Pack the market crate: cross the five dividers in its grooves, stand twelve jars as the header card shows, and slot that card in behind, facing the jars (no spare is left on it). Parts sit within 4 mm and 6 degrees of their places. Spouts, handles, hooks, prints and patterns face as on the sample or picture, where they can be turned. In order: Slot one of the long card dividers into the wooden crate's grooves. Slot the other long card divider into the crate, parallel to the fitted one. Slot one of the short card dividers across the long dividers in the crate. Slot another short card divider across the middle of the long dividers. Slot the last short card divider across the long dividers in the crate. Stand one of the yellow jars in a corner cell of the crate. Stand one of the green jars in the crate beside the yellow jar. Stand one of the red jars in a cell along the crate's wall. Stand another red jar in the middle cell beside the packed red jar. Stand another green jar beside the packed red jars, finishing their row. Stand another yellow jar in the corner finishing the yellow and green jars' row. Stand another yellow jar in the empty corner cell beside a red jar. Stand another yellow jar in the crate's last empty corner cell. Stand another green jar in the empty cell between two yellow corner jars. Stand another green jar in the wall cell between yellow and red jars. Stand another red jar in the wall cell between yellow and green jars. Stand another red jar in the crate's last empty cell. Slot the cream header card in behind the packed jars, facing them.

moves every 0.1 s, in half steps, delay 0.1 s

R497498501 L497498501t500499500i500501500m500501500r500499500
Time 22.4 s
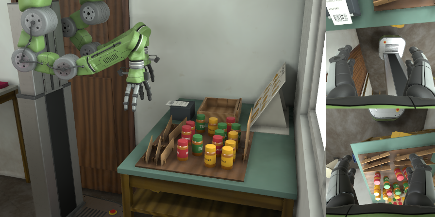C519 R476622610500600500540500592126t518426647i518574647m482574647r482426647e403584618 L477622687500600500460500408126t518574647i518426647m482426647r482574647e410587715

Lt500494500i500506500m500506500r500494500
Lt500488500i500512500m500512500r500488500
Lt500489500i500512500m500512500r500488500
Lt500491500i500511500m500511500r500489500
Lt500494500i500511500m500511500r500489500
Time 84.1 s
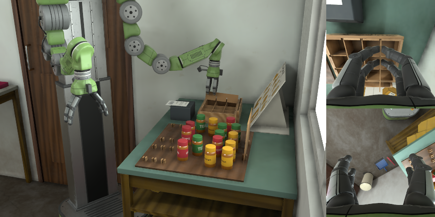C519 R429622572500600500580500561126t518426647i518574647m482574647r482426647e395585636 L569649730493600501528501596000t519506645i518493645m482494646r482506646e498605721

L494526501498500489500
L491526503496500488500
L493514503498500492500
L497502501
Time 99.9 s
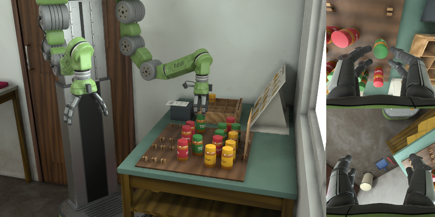C519 R429622572500600500580500560126t518426647i518574647m482574647r482426647e395585636 L547650654500600500527500596039t518528646i518472647m482472646r482527646e487608698

L499520502t500488500i500512500m500512500r500489500
L499510502t500489500i500511500m500511500r500489500
Lt500497499i500506498m500505498r500495498
Lt500493497i500512495m500510496r500491496
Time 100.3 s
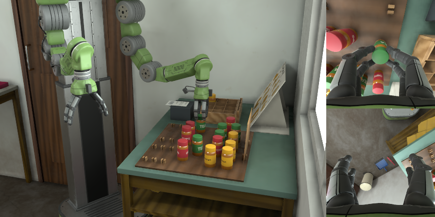C519 R429622572500600500580500561126t518426647i518574647m482574647r482426647e394585636 L547655654500600500527500596023t518519647i518480647m482481647r482518647e487610699

Lt500488494i500519491m500516492r500485493
L499502502t500490496i500516494m500513495r500488495
Lt500492497i500512496m500508497r500492497
Li500513496m500508497r500491497
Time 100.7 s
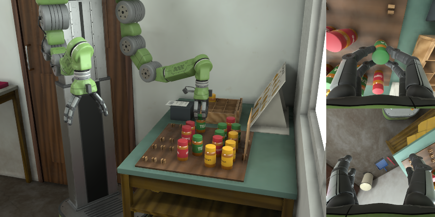C519 R429622572500600500580500560126t518426647i518574647m482574647r482426647e395585636 L547655654500600500527500596021t518519646i518482646m482484645r482517645e487610699

Lt500490496i500515494m500511496r500489496
L498498503t500488495i500518493m500514495r500486495
L499486502
L499470502t500490496i500515494m500510496r500489496
L499444502t500493498i500512496m500507498r500493498
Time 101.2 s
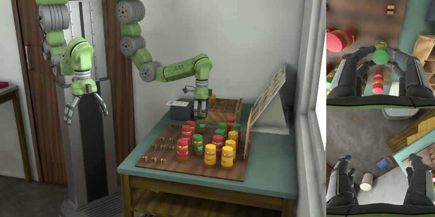C519 R429622572500600500580500560126t518426647i518574647m482574647r482426647e395585636 L547654654500600500527500596021t519519646i518481646m482484645r482516645e487610699

L502426508
L512424525t500491497i500514495m500509497r500490497
L522436546t500489496i500516494m500511496r500488495
L533452570t500487495i500518493m500513495r500486494
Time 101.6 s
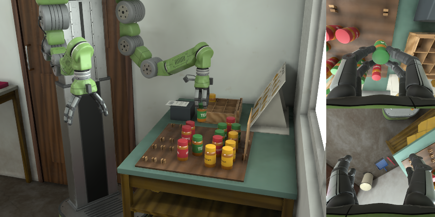C519 R429622572500600500580500561126t518426647i518574647m482574647r482426647e394585636 L548640657500600500527500596021t519519646i518481646m482484645r482517645e488605698

L541464587
L545476595
L546484598t499488495r500487495
L546490598
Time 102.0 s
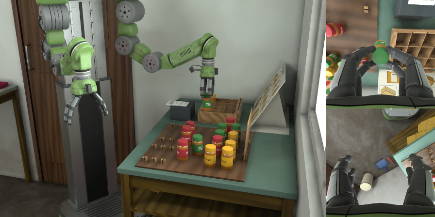C519 R429622572500600500580500561126t518426647i518574647m482574647r482426647e395585636 L557634675500600499527501596021t519518646i518481646m482484645r482516645e490599704

L546494598
L547496599
L546498598
L546498598
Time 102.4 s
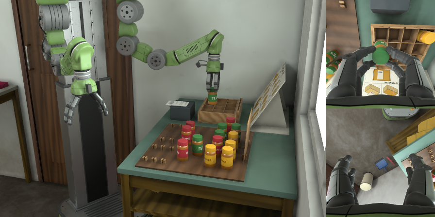C519 R429622572500600500580500560126t518426647i518574647m482574647r482426647e395585636 L566633695500600499527501596021t518518646i518481646m482484645r482516645e495597710

L546498598
L546498598
L544496597
L543496594
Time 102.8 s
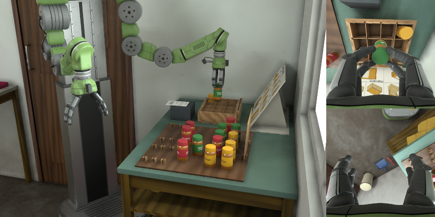C519 R429622572500600500580500560126t518426647i518574647m482574647r482426647e395585636 L576633715499600500527501596021t518518646i518481646m482484645r482516645e502595716

L539496586
L529496565
L517496540
L505496518
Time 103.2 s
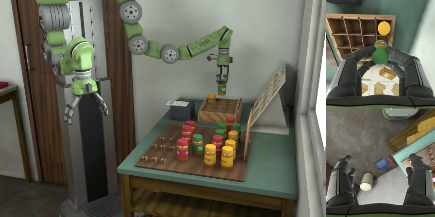C519 R429622572500600500580500560126t518426647i518574647m482574647r482426647e395585636 L584633732499600500527501596021t518518646i518481646m482484645r482516645e511592723

L499498504
hold
hold
L497496501
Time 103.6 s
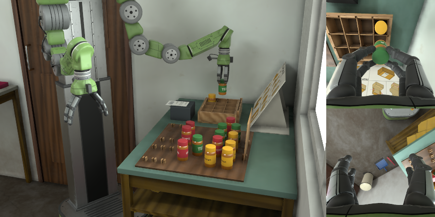C519 R429622572500600500580500560126t518426647i518574647m482574647r482426647e395585636 L584633733500600500527500596021t518518646i518481646m482484645r482516645e511592723

hold
L497504501
L496518499
L497542498
L497568501i501518493m501513495r501488496
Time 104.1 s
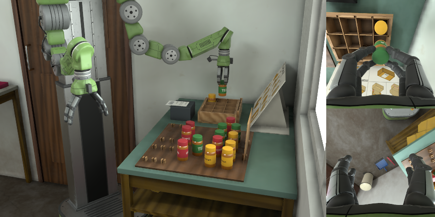C519 R429622572500600500580500561126t518426647i518574647m482574647r482426647e395585636 L584636733500600500527500596021t518518646i518481646m482484645r482516645e510593723

L497578501
L497572501
L497552501
L497532501
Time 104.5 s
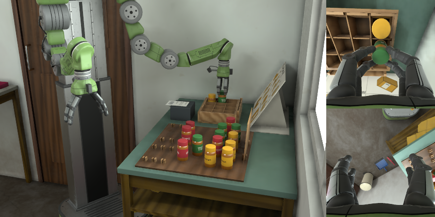C519 R429622572500600500580500561126t518426647i518574647m482574647r482426647e395585636 L584652733499600500527500596021t518518646i518481646m482484645r482516645e509600723

L496518499
L496510499
Lt500494498i501510497m501506498r501494498
Lt500501500i500501500m500501500r500499500
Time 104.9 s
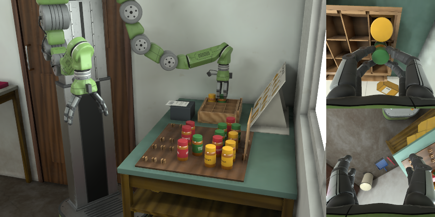C519 R429622572500600500580500560126t518426647i518574647m482574647r482426647e395585636 L584655733500600500527500596021t518518646i518481646m482484645r482516645e508601723

Li500499500m500499500r500501500
Lt500501500i500498500m500498500r500501500
Lt500502500i500498500m500498500r500502500
Lt500503500i500498500m500497500r500503500
Lt500507500i500493500m500491500r500509500
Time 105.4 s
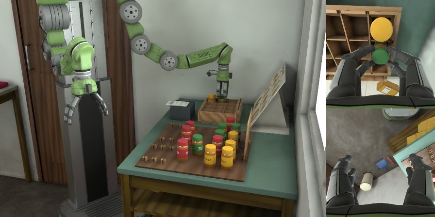C519 R429622572500600500580500560126t518426647i518574647m482574647r482426647e395585636 L584655733500600500527500596026t519521646i518479646m482482646r482518646e508601723

Li500492500m500490500r500509500
Li500495501m500493501r500507501
L496496499r500503501
hold
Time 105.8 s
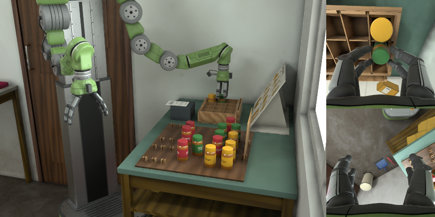C519 R429622572500600500580500560126t518426647i518574647m482574647r482426647e395585636 L584655733500600500527500596039t519527646i518472646m482473646r482527646e508601723

hold
Li500500499
Lt500500501
L497496501
L497482501
L498466499
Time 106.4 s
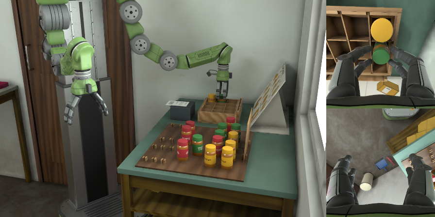C519 R429622572500600500580500560126t518426647i518574647m482574647r482426647e395585636 L584655733500600500527500596040t519528647i518472646m482472647r482528647e508601723

L494454494
L488452482500498500500
L474464456500488500500
L459482427500478500500
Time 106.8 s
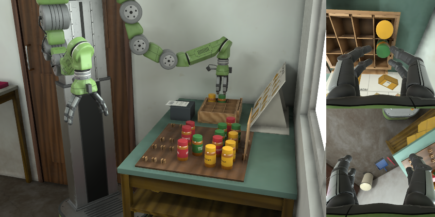C519 R429622572500600500580500560126t518426647i518574647m482574647r482426647e395585636 L583646730500600500526500597040t519528647i518472646m482472647r482528647e508599722

L448494408500472500500
L444496400500470500500
L442498399499470502500
L441500398499472502500
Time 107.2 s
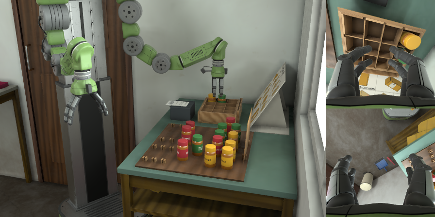C519 R429622572500600500580500560126t518426647i518574647m482574647r482426647e395585636 L573644711501600501506499600040t519528647i518472646m482472647r482528647e499603716

L443500397499472502500
L442500396499472502500e468506472
L443500397499470502500
L443500397499470502500
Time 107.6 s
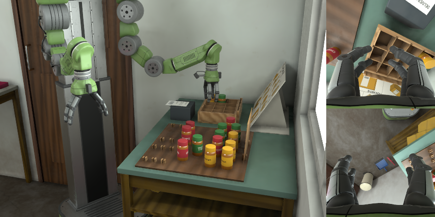C519 R429622572500600500580500561126t518426647i518574647m482574647r482426647e395585636 L561645689500600501486499599040t519528647i518472646m482472647r482528647e491606710

L443500397497472501500
L443498397498472499500
L443498397500472500500
L443498397499472502500
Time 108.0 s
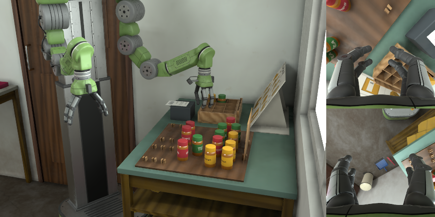C519 R429622572500600500580500561126t518426647i518574647m482574647r482426647e395585636 L550645667501600501465499594040t519528647i518472646m482472647r482528647e487608704

L441500398497472501500
L442498399497470501500
L446498401497470501500
L451498407499472502500
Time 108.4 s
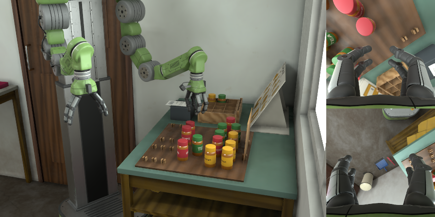C519 R429622572500600500580500561126t518426647i518574647m482574647r482426647e394585636 L539645646500600501447499584040t519528647i518472646m482472647r482528647e486609696

L460498430500472500500
L474498456498474499500
L487498479497482501500
hold
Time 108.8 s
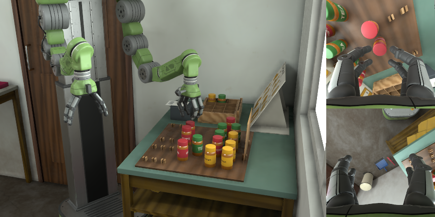C519 R429622572500600500580500561126t518426647i518574647m482574647r482426647e394585636 L532645632500600501431500573040t519528647i518472646m482472647r482528647e486609688

hold
hold
hold
hold
